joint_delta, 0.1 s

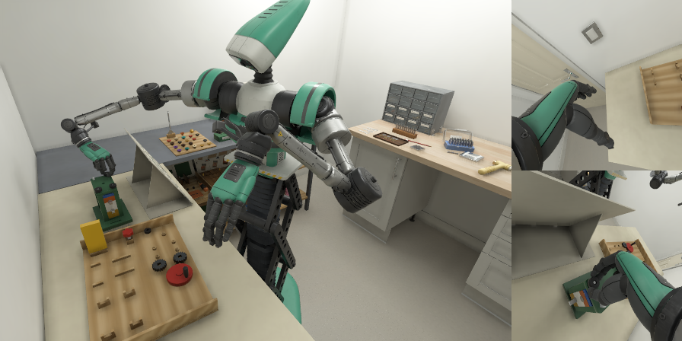R joints 60 78 -73 57 120 -100 -129, 334 -551 1031, 0 0 -100, -28 96 0, 21, tips 15 29 124, 24 64 126, 6 65 126, -10 40 66, -22 39 59. L joints 52 45 -27 114 47 -101 36, 495 226 1234, 0 0 -100, -100 0 0, 96, tips 15 12 123, 21 -106 124, 4 -106 125, -13 -107 122, -28 -104 102. Torso joints 417. Base. Camera 874 545 1631, -73 -48 -48, -55 83 2

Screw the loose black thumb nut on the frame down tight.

R500499500498500500499484t501511497i499494498m500493497r500500499l501501499 B500500500
